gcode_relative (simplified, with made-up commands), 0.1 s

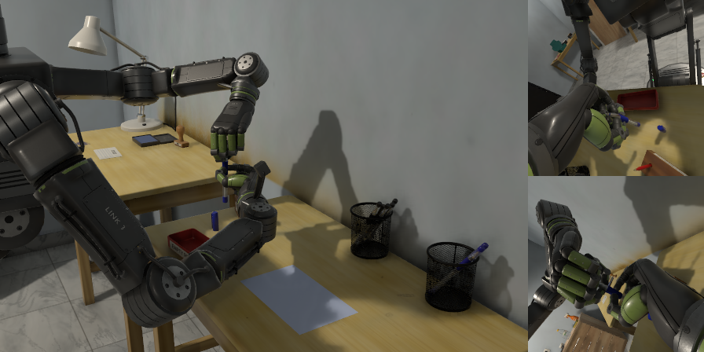R 458 9 163, -38 91 17, 92 38 -3, 2, tips 18 33 107, 19 55 108, 6 45 63, -10 43 56, -22 42 51. L 458 -4 180, -5 -4 -100, 79 61 -7, 1, tips 18 -33 106, 19 -55 108, 6 -44 73, -10 -40 65, -22 -39 58. Base. Camera -32 -1092 564, 45 83 -33, 88 -48 -2

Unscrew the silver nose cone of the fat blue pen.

T1 G91 G1 X0.8 Y-0.2 Z-0.5 A-0.2 B0.1 C-4.8 S0.0
T2 G91 G1 X0.7 Y-0.2 Z-0.2 A0.1 B0.0 C9.7 S0.0
T2 M100 (thumb) 0.1 -1.4 -0.7
T2 M100 (index) 0.1 1.7 -1.3
T2 M100 (middle) 0.0 -0.1 -1.4
T2 M100 (ring) 0.0 0.0 -1.3
T2 M100 (little) 0.4 -0.9 -1.5
